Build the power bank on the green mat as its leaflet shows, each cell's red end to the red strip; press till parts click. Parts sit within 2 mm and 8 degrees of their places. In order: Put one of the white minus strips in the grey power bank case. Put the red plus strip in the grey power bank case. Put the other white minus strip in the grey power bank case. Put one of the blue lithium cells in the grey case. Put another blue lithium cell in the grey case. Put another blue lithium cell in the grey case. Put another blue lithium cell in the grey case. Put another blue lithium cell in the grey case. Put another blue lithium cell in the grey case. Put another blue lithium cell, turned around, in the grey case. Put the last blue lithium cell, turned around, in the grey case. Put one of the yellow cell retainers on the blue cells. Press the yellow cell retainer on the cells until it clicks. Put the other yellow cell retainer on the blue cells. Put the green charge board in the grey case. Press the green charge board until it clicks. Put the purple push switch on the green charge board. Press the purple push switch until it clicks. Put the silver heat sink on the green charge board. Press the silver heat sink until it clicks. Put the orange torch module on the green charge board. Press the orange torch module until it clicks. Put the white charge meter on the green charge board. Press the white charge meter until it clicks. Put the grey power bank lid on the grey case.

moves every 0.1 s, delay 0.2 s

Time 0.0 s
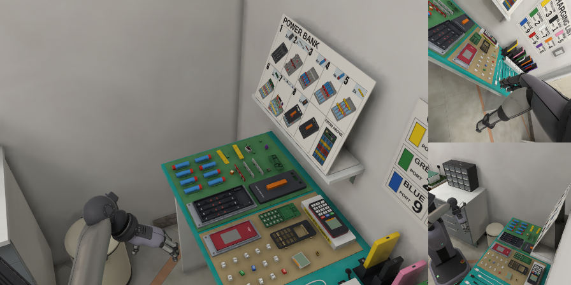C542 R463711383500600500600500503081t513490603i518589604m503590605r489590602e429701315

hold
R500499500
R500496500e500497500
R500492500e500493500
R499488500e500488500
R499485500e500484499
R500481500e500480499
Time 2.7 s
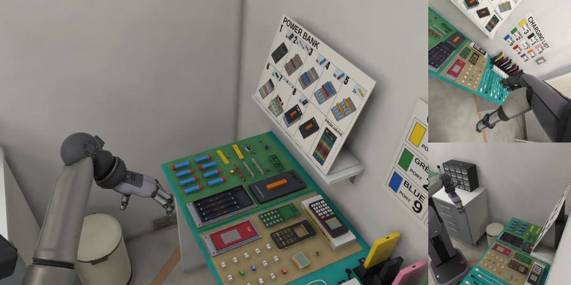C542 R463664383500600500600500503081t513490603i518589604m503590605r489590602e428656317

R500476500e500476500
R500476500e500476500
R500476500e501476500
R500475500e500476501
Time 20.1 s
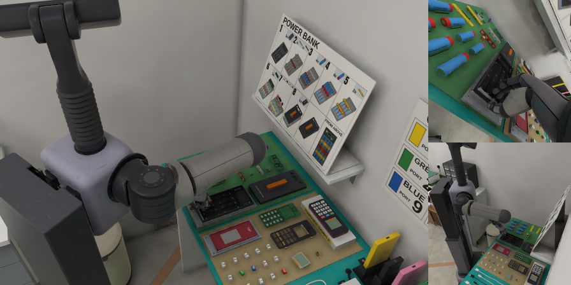C542 R487754451506600499596494527017t513525604i520554605m505554605r492534555e521670431

R520486524500499501500e509480490
R532493539500497501500e510483487
R538497547500495502500
R540499549500494502500
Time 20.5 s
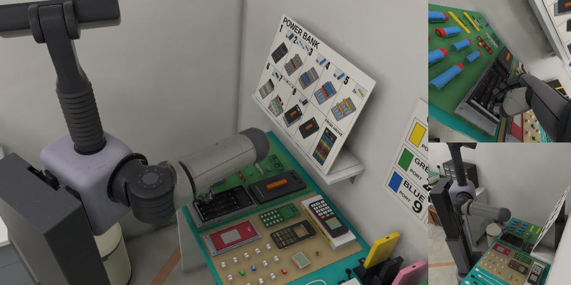C542 R495749461505600499596495529017t513525604i520554605m505554605r491534555e524663428

R540499550501494502500
R540499550501494502500
R540499549501495502500
R538501547501495502500e499503502
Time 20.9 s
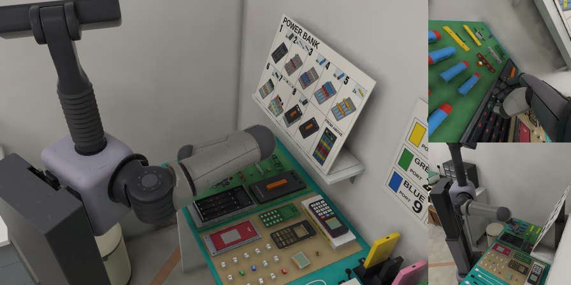C542 R508749476503600499594498535017t513525604i520554605m505554605r491534555e526659425

R533506541501496502500
R526511533
R518515524
R511514515
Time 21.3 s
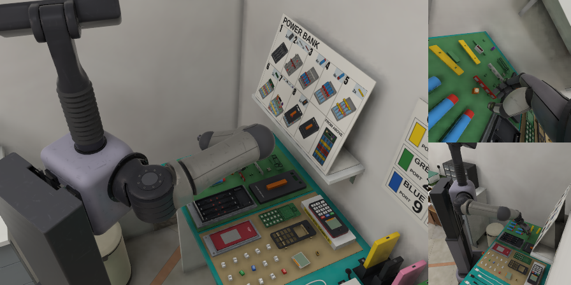C542 R520751492500600500592500540017t513525604i520554605m505554605r491534555e524661427

R505508507
R501503502
hold
hold
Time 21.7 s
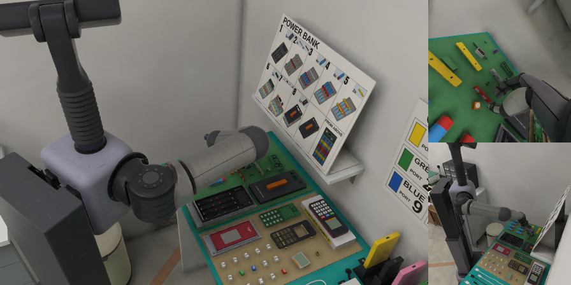C542 R524754496500600500592500540017t513525604i520554605m505554605r491534555e523664430

hold
hold
hold
R498499499
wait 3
R500506499t500502500i500496500m500497500
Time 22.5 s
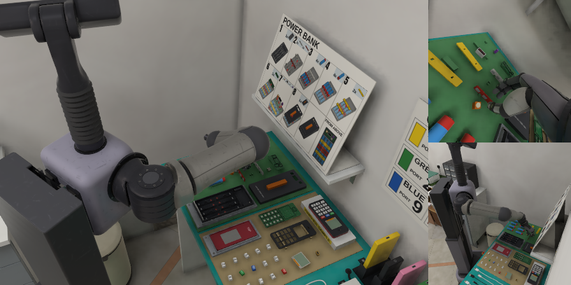C542 R523754496500600500592500540017t513525604i520554605m505554605r491534555e523664430

R501511498t500504500i500495500m500495500
R500511498i500494500
R500505499t500504500i500494500m500495500
Rt500503500i500494500m500495500
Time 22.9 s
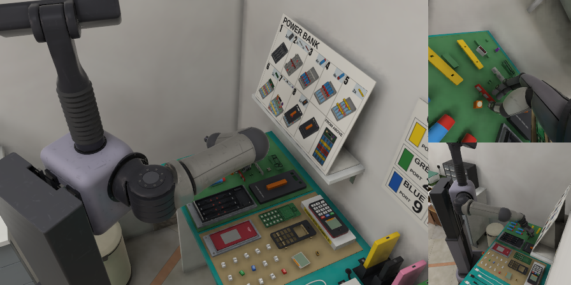C542 R524757495500600500592500540010t513527604i520550606m505550605r491534555e522666430

Rt500503500i500494500m500495500
Rt500503500m500495500
Rt500504500i500497499m500496500
Rt499500500i499497499m500499500
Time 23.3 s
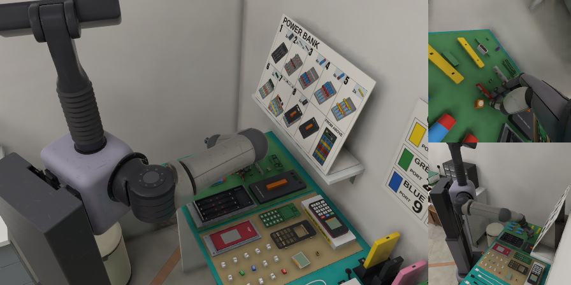C542 R524758495500600500592500540001t513531604i520544606m505544605r491534555e522666430

Rt500506498i498495498m499497498
Rt501513495i498492497m499495496r500500498
R499498500t502517493i497490496m499493495
R498490499r500500497
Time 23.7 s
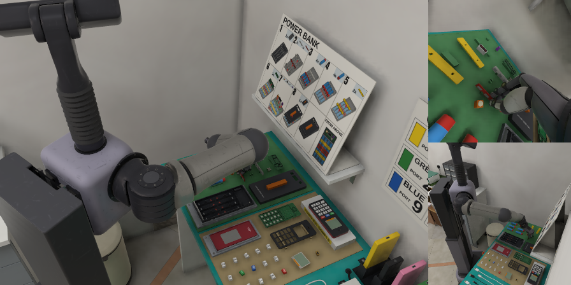C542 R524758495500600500592500540000t513532604i520543606m505543605r491534555e522666430

R496482495m500493497
R489476482i498490496r500500498
R482477468500500499500r500500498
R476482456501500498500r500500498e514485478
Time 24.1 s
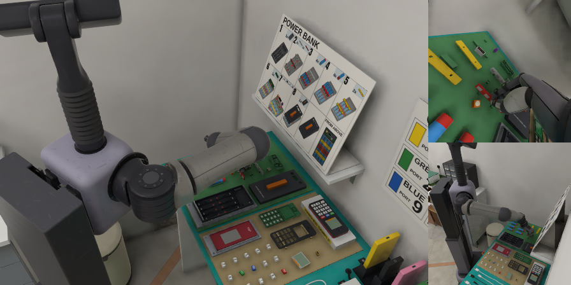C542 R523753493500600500592500540000t513533604i520542606m506543605r492534552e524662428

R473488451501500497500e513492478
R471494448501500497500r500501498e510496482
R471498448501500497500e507498487
R472501450501500497500e505504490
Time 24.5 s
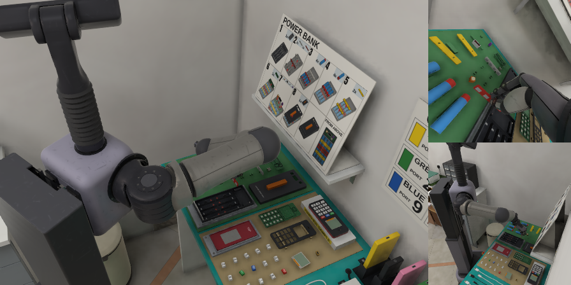C542 R513748474504600502592496540000t513533604i521541605m506543605r491534549e529658421

R474503454m498492495r500501498
R480506464
R485508475
R492507486
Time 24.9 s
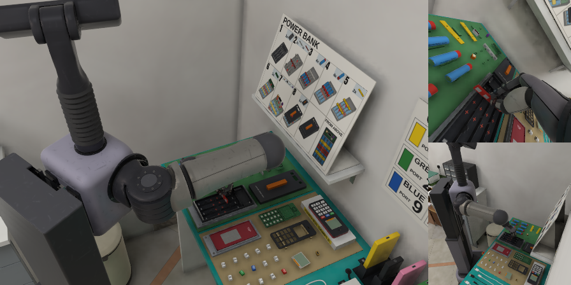C542 R505749460506600503591493540000t513533604i521541605m504543605r491535547e530660417

hold
hold
hold
R499499500500501499500
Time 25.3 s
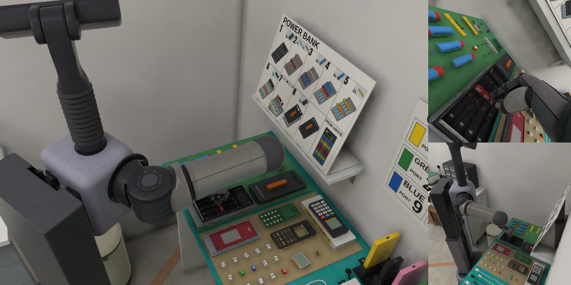C542 R503751456506600503591494540000t512533604i521541605m504543605r491535547e530661418

R499500501501505495500
R499501501502508492500
R499503501502507493500
R499504501
R499505500
